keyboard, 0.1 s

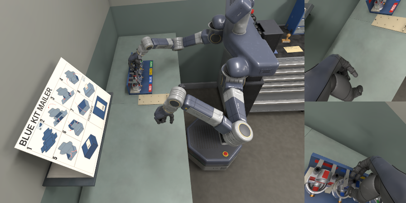R -208 918 1094, 1 100 0, -96 1 28, 23, tips 15 28 124, 24 66 125, 6 65 126, -10 40 66, -21 39 60. L 3 833 556, 24 96 -11, 87 -26 -43, 12, tips 15 -27 124, 15 -65 125, 7 -43 74, -10 -40 66, -22 -39 60. Base. Camera 1074, -7 77 64, 100 9 0

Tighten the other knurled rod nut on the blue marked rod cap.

R> w1 q11 L> x1
